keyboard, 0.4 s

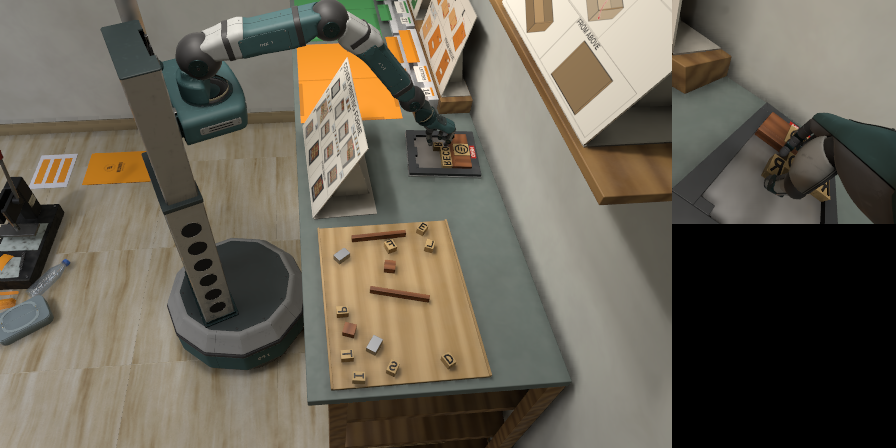R 341 1133 1277, 1 99 13, 100 0 -4, 21, tips 15 22 125, 15 71 125, 7 45 63. Base. Camera 1172, 0 77 63, 100 0 0

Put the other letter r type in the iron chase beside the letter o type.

> a21 r12 j2 x1 middle 0 -2 9
